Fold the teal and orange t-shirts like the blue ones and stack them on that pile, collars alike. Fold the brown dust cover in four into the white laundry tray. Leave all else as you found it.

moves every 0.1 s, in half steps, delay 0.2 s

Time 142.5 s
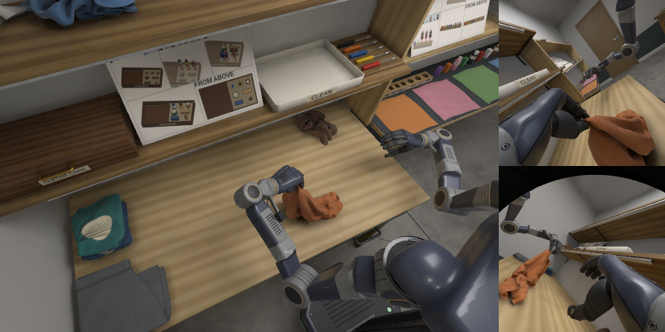C556 R637716417415550485451414491070t515505624i521589625m504589625r488590622l473589609e677712357 L539704368541587528428550451000t514460625i523448626m503452625r488453622l472452609e536705287

L439554471495494506500e488492483
R501500498 L439552471495494506500e484488483
L438552468496492505500
L438552468497492505500
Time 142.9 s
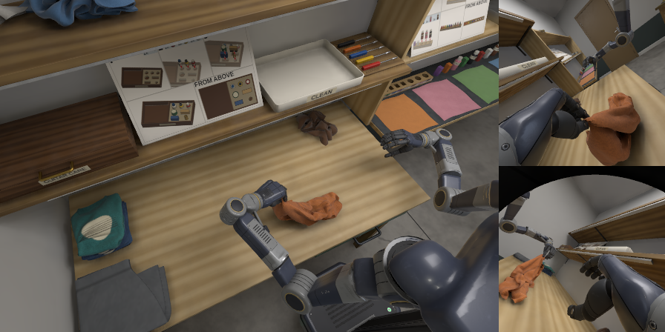C556 R637716417415550485451414491070t515505624i521589625m504589625r488590622l473589609e677712357 L527715362538589527429546447000t514460625i523448626m503452625r488453622l472452609e535704283

L438552468497494507500
L436552467495494506500
L435550469496492505500
L435548469496492505500
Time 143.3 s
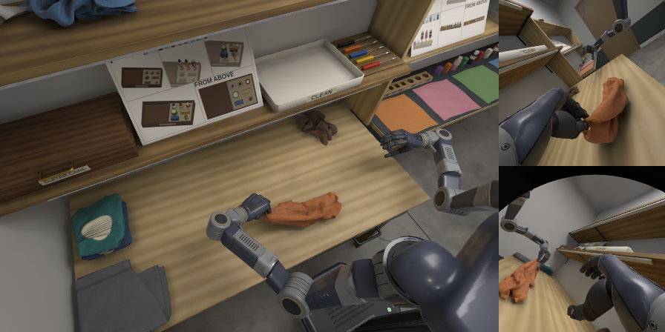C556 R637716417415550485451414491070t515505624i521589625m504589625r488590622l473589609e678712357 L511729354532591526430542442000t514460625i523448626m503452625r488453622l472452609e532702281

L436546467497492507500
L441544470497494507500
L449538473496494505500
L459528480496496505500
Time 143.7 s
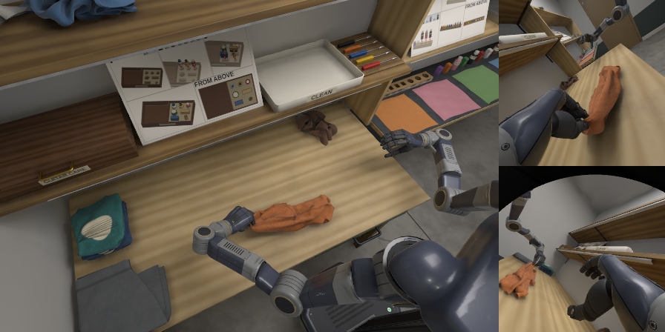C556 R637716417415550485451414491070t515505624i521589625m504589625r488590622l473589609e678712357 L497740347528593526433538437000t514460625i523448626m503452625r488453622l472452609e526697281

L471520486498496504500
L486510491
hold
L503498499499500502500
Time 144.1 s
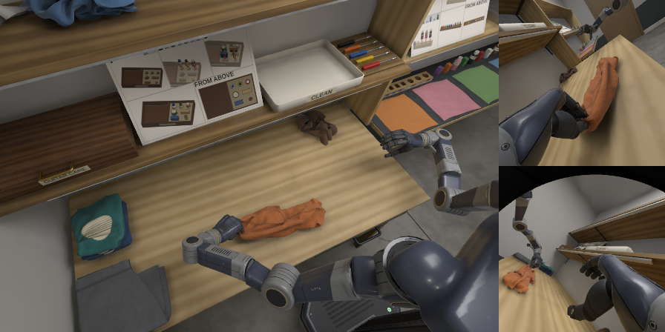C556 R637716417415550485451414491070t515505624i521589625m504589625r488590622l473589609e678712357 L487747343525594524434535434000t514460625i523448626m503452625r488453622l472452609e520690285

L503498499
hold
hold
L502496501
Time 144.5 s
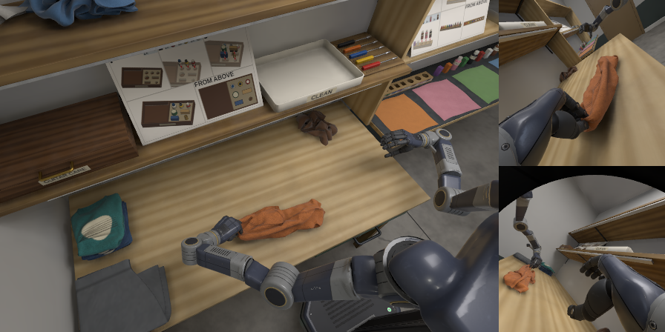C556 R637716417415550485451414491070t515505624i521589625m504589625r488590622l473589609e678712357 L486748342524594524434534433000t514460625i523448626m503452625r488453622l472452609e520690285

L504496502
hold
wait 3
L499498497t505466482i496521490m501507496r500498500l500497501
L497496496t503485493i498502499m501495499r500492500l498490501
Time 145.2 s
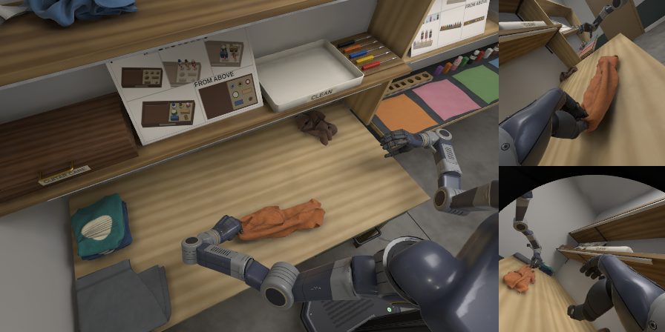C556 R637716417415550485451414491070t515505624i521589625m504589625r488590622l473589609e678712357 L486747343524594524434534433000t514460625i523448626m503452625r488453622l472452609e520690285

L497494496t501510499i499488500m500485500r499482501l499478501
L495494496t500519501i499483500m500482501r500481501l500478500
L495494496t500523501i499482499m501484500r500488500l502486499
L497496496t500513500i499489498m501489500r500491499l502494499
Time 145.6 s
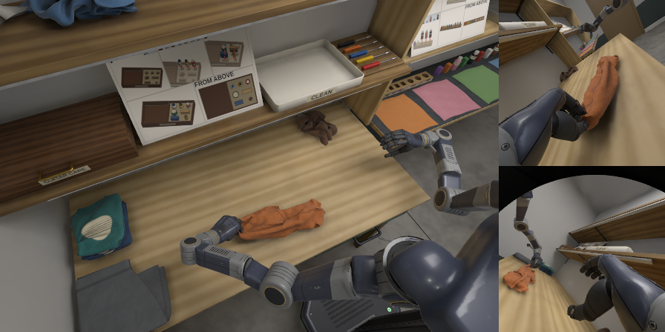C556 R637716417415550485451414491070t515505624i521589625m504589625r488590622l473589609e678712357 L486747342524594524434534433000t515459623i522443627m504445624r487444622l470441610e520689285

Lt500504500i500497499
Lt500499500m500498501r500496500
hold
hold
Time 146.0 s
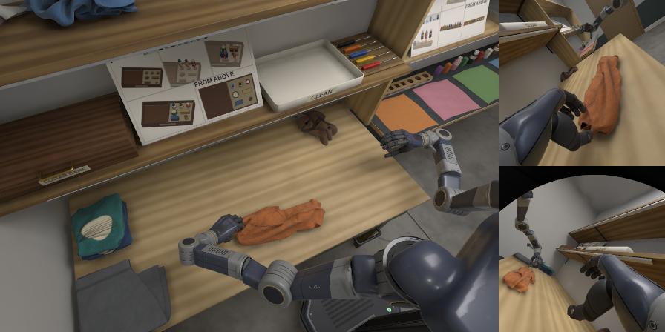C556 R637716417415550485451414491070t515505624i521589625m504589625r488590622l473589609e678712357 L484746342524594524434534433037t515479624i521428625m504428625r487429621l473426610e519688286

hold
hold
L504498497
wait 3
R497500496501500498500t500510500i500491500m500492500r500492500l499491500 L503478499499498502500t500501500r500499500
R494502495501502494500t500514500i500487500m500488500r500488500l499488500 L505458498496494505500e512516466
